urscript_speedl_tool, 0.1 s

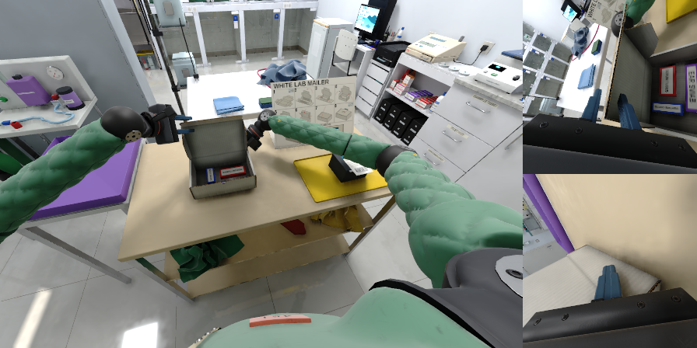R -118 575 646, -71 58 -41, 57 81 15, 0. L -248 372 569, 44 49 75, 15 79 -60, 30. Base. Head -14 47. Camera 1443, 0 74 67, 100 0 0

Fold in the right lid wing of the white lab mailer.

speedl(in_tool([0.004, 0.006, -0.001, 0.00, 0.00, 0.00]), a=5) # right
rq_move(255) # right
speedl(in_tool([0.008, -0.012, -0.208, -0.15, 0.00, -0.11]), a=5) # left
rq_move(185) # left
set_base([0.000, 0.000, 0.00])
set_head([0.00, 0.00])
